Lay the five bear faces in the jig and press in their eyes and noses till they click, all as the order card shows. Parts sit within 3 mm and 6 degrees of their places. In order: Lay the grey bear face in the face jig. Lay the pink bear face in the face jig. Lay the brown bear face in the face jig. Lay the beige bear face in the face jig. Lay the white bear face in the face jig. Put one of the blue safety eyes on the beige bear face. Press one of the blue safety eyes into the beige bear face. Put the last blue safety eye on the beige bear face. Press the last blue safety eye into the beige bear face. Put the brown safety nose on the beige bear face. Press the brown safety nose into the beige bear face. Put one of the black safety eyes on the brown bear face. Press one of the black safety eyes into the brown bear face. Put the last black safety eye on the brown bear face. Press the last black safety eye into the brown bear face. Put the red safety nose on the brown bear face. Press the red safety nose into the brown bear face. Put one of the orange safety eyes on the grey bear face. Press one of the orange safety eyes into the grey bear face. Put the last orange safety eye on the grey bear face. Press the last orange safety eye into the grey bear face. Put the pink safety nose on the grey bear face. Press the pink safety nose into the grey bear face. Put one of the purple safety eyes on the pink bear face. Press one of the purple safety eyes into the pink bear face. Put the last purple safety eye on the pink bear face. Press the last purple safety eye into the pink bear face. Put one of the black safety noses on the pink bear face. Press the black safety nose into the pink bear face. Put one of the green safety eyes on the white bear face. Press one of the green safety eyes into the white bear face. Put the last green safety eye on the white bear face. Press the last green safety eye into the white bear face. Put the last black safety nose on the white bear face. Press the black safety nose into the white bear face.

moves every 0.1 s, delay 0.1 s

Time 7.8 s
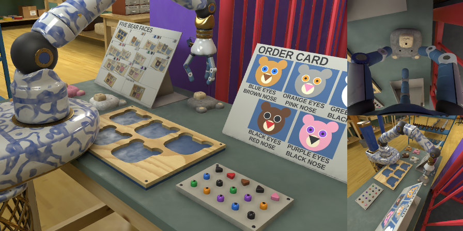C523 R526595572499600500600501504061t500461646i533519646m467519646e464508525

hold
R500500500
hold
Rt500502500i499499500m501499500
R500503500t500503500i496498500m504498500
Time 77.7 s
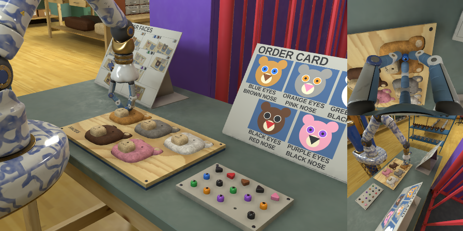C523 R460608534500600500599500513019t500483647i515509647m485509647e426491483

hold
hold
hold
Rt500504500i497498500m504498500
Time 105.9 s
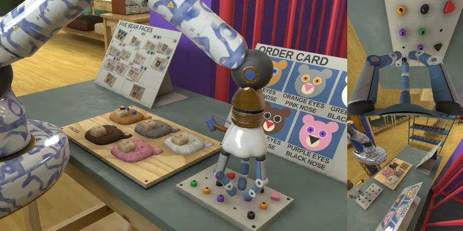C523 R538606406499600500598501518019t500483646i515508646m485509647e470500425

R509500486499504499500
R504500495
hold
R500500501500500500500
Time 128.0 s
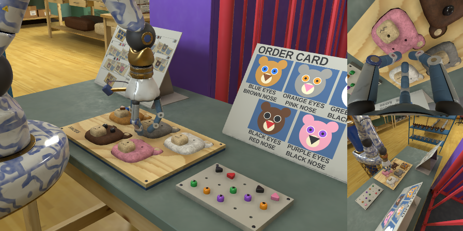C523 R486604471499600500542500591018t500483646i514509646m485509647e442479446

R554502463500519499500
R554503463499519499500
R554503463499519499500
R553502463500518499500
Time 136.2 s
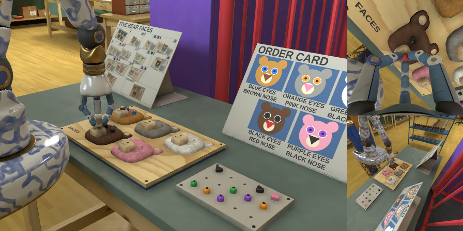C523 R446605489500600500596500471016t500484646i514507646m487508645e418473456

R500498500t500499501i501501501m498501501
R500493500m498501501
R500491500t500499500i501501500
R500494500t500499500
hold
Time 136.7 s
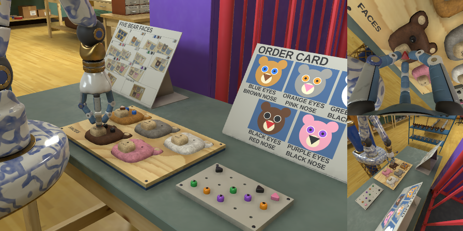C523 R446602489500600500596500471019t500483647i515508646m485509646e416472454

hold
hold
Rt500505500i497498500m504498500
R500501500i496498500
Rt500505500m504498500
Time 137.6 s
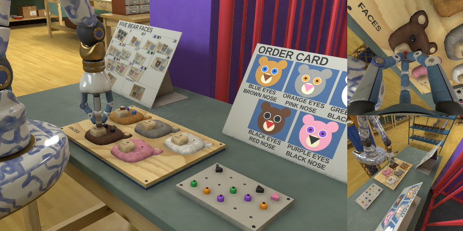C523 R446603489500600500596500471005t500491647i510506647m491505647e417473455

R501509500t500502499i497498499m504498498
R501509500t500505497i493496496m508496495
Rt500505497
R501508500
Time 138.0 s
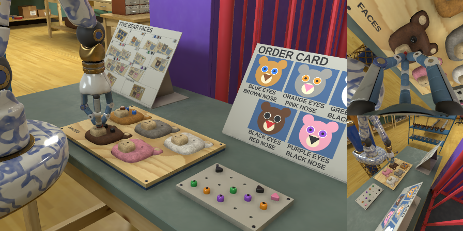C523 R446604489500600501596500471004t500492646i510506646m491505647e417473456

hold
R501507500m507496496
R501500500t500501499i496497498m504498498
R502493499t500495500i501500500m498501499
R506489495t500491501i506503501m493504501
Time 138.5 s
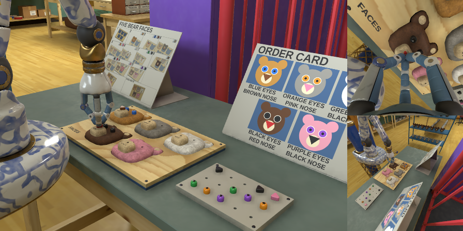C523 R446603489500600500596500471001t500492646i508505645m493504646e417473455

R511488489499499499500t500491501
R523493478499497499500i505503501
R534499468500496500500
R543502460500494500500
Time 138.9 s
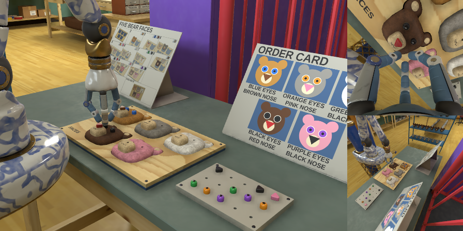C523 R454600482500600500597500474018t500483647i515508646m486508647e417471451

R547504456499493500500
R548505455499492500500
R549505454499492500500
R549504454499491499500
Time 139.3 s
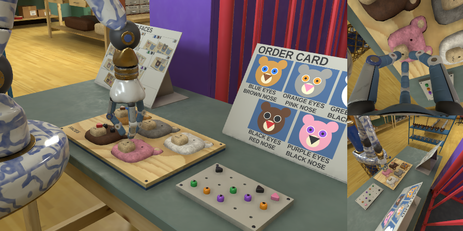C523 R474601464499600500599501484019t500482647i515509647m485508647e427473448

R549505454500491499500
R549505454500491499500
R549505454499491499500
R548505455499491499500
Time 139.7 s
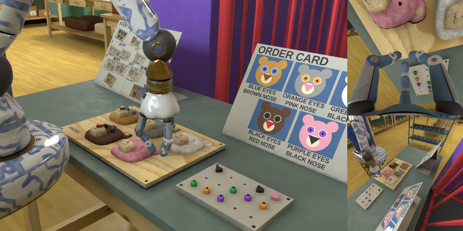C523 R496604445499600501600501498019t500482647i515509647m485508647e441478444

R547504457499492499500
R542504461499493499500
R534503468500494499500
R524502478500495499500
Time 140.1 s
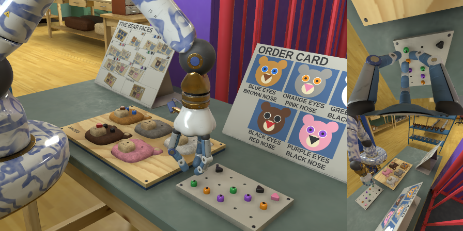C523 R516606426499600500599501510019t500482647i515509647m485508647e457488436

R515501487
R507501494499499499500
hold
hold
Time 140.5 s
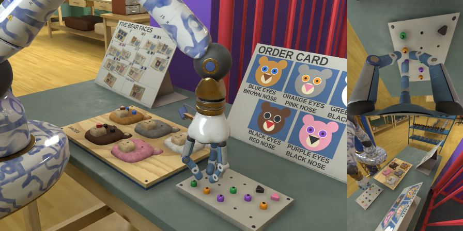C523 R520606422500600500599500513019t500482647i515509647m485508647e460490434

hold
hold
R500503500
R500508500
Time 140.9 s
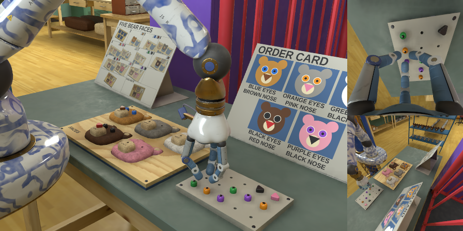C523 R520606422500600500599500513019t500482647i515509647m485508647e460490434

R500516500
R500520500
R500517500
R500511500
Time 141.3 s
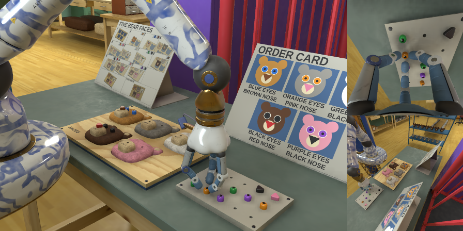C523 R520613422500600500599500513019t500482647i515509647m485508647e463493434

R500505500
hold
hold
Rt500505500i496498500m505497500
hold
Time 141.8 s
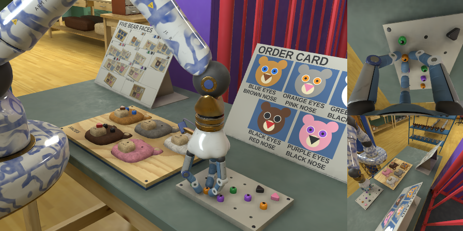C523 R520615422500600500599500513017t500483647i515508647m486508647e464494434

Rt500505500i496498500
Rt500502499i497498498m503498498
Rt500508496i490494494m511494494
Rt500513493i483490490m517490489
R500500500t500515492i482490488m519489487
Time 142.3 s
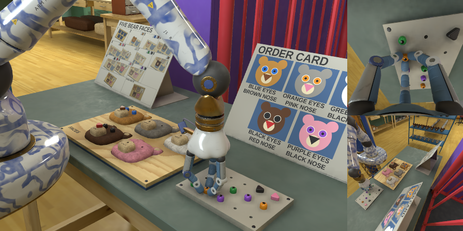C523 R520615422500600500599500513011t500486647i512507646m489506647e464494434

R500498500m518490488
R500496500i483490489
R500494500
R500492500
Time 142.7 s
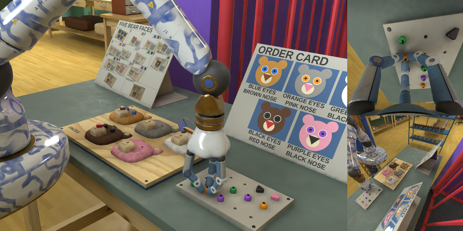C523 R520614422500600500599500513009t500487646i511507646m489506646e464494434

R500490500
R498488504
R495486512
R490486525
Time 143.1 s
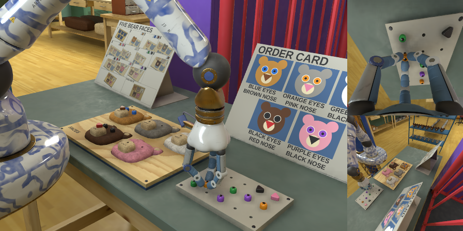C523 R520610423500600500599500513009t500487646i511506646m489506646e462491434

R485488540
R481489550
R479490555
R479491556
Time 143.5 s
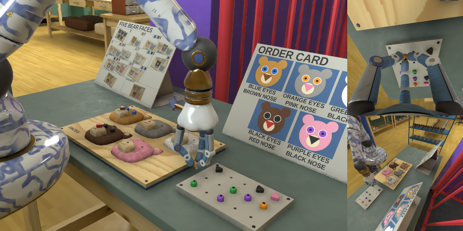C523 R514605438500600500599500513009t500487646i511506646m489506646e454486441

R479491557
R478492557
R478494558
R478496557501500500500
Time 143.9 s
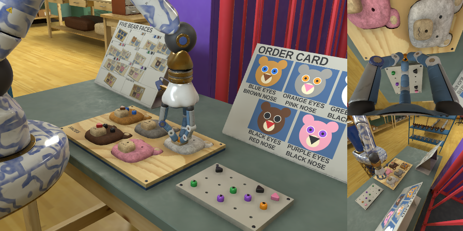C523 R504601463500600499599500513009t500487646i511506646m489506646e446482451

R478497558
R478499557
R478500558
R480502554
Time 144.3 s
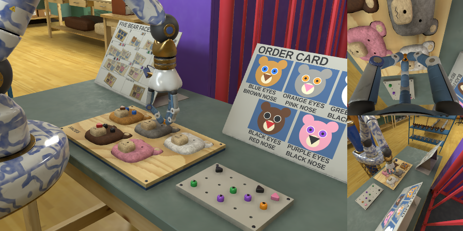C523 R493600490500600499599500513009t500487646i511506646m489506646e438483463

R482506548
R486510535
R492512519
R498510507
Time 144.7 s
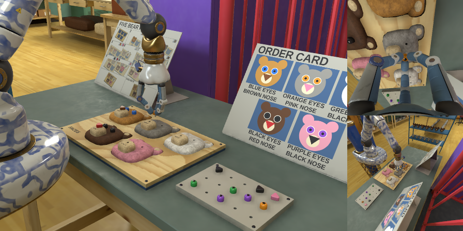C523 R486602507500600499599500512009t500487646i511507646m489506646e437486470

hold
R500501500
hold
hold
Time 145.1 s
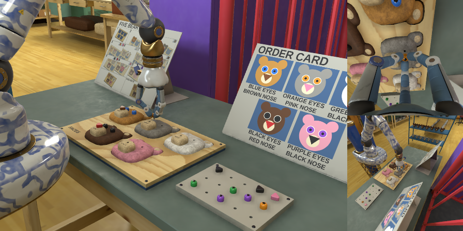C523 R485605509500600500599500513009t500487646i511507646m489506646e438487472

R500500500t500511494i486492492m515493491
R499502501t500510495i488493494m513494493
R498504502t500509496i490494495m512495494
R498505502t500508496i491494495m510495494
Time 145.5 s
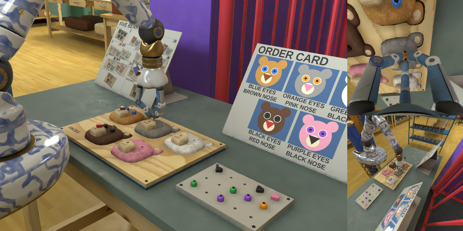C523 R485606509500600500599500513010t500487646i512507646m490506646e438488472

R499505500t500507497m510495495
R500505500i491495495m509495495
R500505500t500506496i492495495
R500505500t500506497i492495496m508496496
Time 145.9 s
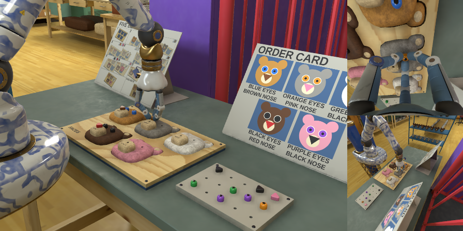C523 R484608510500600500599500513010t500487646i512507646m489506646e438489473

R500505500
hold
Ri492496496
hold
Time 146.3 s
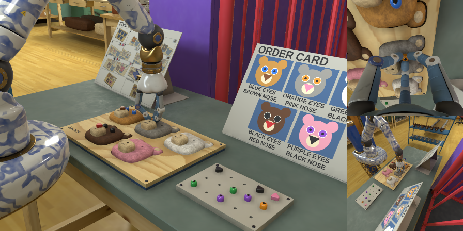C523 R484609510500600500599500513011t500487646i512507646m489506646e439489474

hold
Rt500504498i495497497m506497497
Rt500501499i498499499m502499499
Rt500499500i501500500m499500500
Rt500499500i501501500m499501500
Rt500498500i502501500m499501500
Rt500498500m498501500
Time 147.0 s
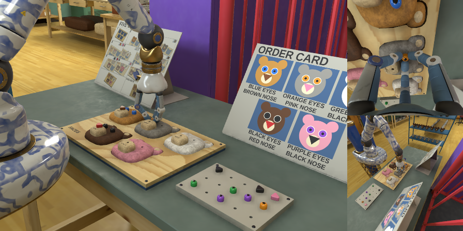C523 R484610510500600500599500513015t500484646i514508646m487507647e439489474

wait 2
R500498500m499501500
R500494500m499501500
R500491499t500499500
R500493499
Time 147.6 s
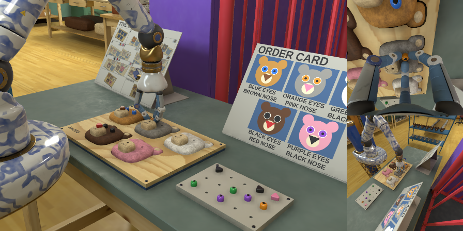C523 R484609510500600500599500513018t500483646i515508646m486508647e438489473

hold
hold
hold
R500500500t500503500i497499500m503498500
R500501500t500504500i496498500m505497500
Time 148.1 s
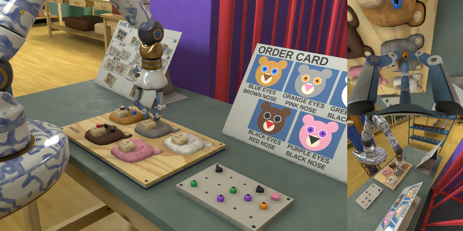C523 R484607509500600500599500513019t500482646i515508646m485509647e438488473

Rt500504500i496498500
R500502500t500504500i496498500m505497500
R500503500t500504500i496498500m505497500
R500505500t500504500i496497500m505497500
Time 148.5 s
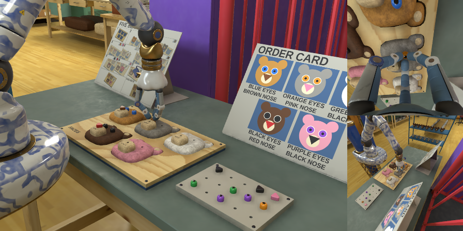C523 R484607509500600500599500513009t500487646i511506647m490506647e438488473

R500507500t500504500i500499500m501499499
R499509500t500502499i496498498m505498497
R499509500t500505497i492496496m509496495
R500508500t500504497i493496496
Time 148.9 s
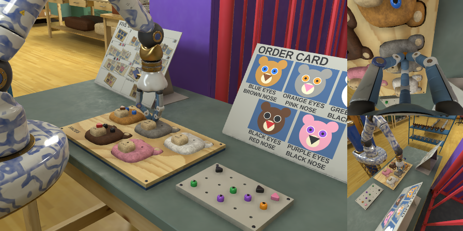C523 R484608510501600500599499513004t500490647i509505646m492505647e439489473

Rm508495496
Rm508496496
R499506500
R499499500t500502499i496498498m504498497
R499492499t500497500i502502500m498502499
R502485495t500493501i506504501m493505500
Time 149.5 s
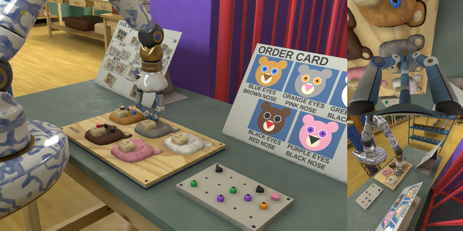C523 R485608510500600500599500513003t500490645i509505646m493504646e438489473

R507482489500499500500t500493502m492505502
R517487473500494500500i505503501
R526495457500489500500t500498500
R533499446500484500500m499501500
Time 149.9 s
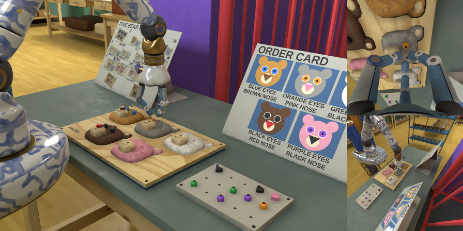C523 R488602504500600500599500516017t500483647i514508646m486508647e438486468

R535500442499482500500
R537500440499479500500
R537500440499477500500
R537501440500476500500
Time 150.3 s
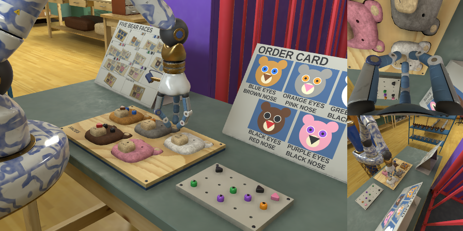C523 R506602477500600500589500546019t500483646i515509646m485509647e450486453

R536502441500476500500
R537503439499475500500
R537503440499474500500
R536504441499475500500
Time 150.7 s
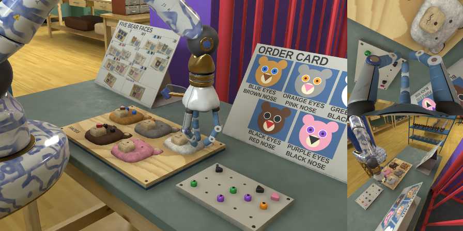C523 R520603455500600500570500571019t500482646i515509646m485509647e458489443

R536504440500476499500
R537504440500477499500
R536503442499479499500
R532503448499481499500
